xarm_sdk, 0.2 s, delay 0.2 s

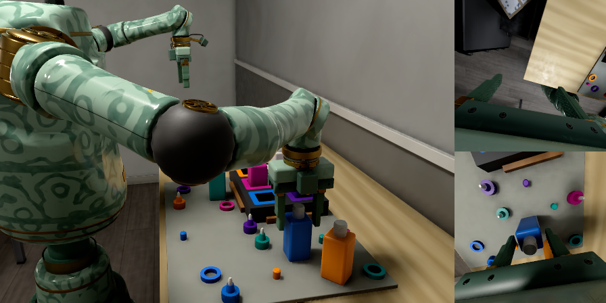R 475 -290 88, 0 0 -100, 100 -8 0, 60. L 367 458 254, 1 0 -100, 0 -100 0, 110. Base. Camera 196 -868 449, 22 92 -33, 97 -24 -2
right.set_servo_cartesian([474.7, -289.9, 87.9, 179.8, -0.2, 85.4])
right.set_gripper_position(463)
left.set_servo_cartesian([366.5, 458.1, 253.8, 179.9, -0.4, 0.0])
left.set_gripper_position(850)
base.move(0.0, 0.0, 0.0)

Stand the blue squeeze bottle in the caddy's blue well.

right.set_servo_cartesian([474.3, -290.0, 87.3, 180.2, 0.1, 85.4])
right.set_gripper_position(216)
left.set_servo_cartesian([366.5, 458.1, 253.7, 179.9, -0.4, 0.0])
